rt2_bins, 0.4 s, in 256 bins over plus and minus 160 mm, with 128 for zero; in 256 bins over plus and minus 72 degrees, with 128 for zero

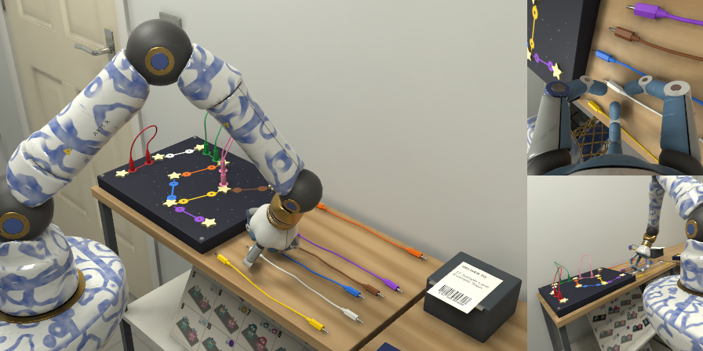R 462 -121 21, 12 56 -82, -17 -80 -58, 28, tips 0 -21 133, 20 11 132, -20 11 132. Base. Camera -247 -901 788, 59 64 -50, 72 -69 -2

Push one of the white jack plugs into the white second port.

0 128 130 118 128 128 128 225 128 130 128 125 125 128 131 126 128 128 128 128
